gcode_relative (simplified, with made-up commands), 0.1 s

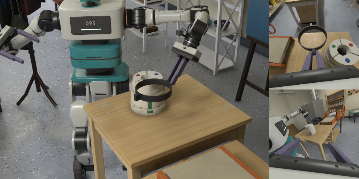R 294 -285 259, 28 90 -34, 82 -41 -41, 128. L 511 382 193, 42 -49 -77, -77 -64 -1, 15. Base. Camera 1978 292 998, -87 -4 -50, -2 100 -4

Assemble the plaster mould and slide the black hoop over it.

T2 G91 G1 X-22.7 Y-3.8 Z4.2 A0.0 B0.2 C0.8 S0.0
